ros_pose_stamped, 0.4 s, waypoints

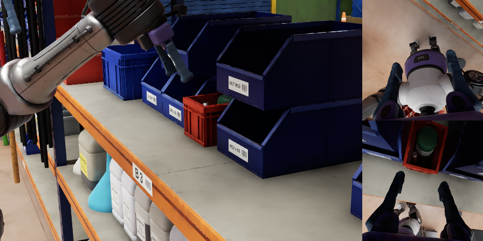R 408 -470 177, 32 -32 -89, -71 -70 0, 79. L 305 -48 280, 0 0 -100, 0 -100 0, 100. Camera -739 -949 405, 89 37 -27, 38 -93 -2
right_pose: {position: {x: 0.4076, y: -0.4698, z: 0.1773}, orientation: {x: 0.897, y: -0.374, z: 0.216, w: 0.090}}
right_gripper: {position: 0.0790}
left_pose: {position: {x: 0.3046, y: -0.0476, z: 0.2803}, orientation: {x: 1.000, y: 0.001, z: 0.000, w: 0.001}}
left_gripper: {position: 0.1000}

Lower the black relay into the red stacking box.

finished: true
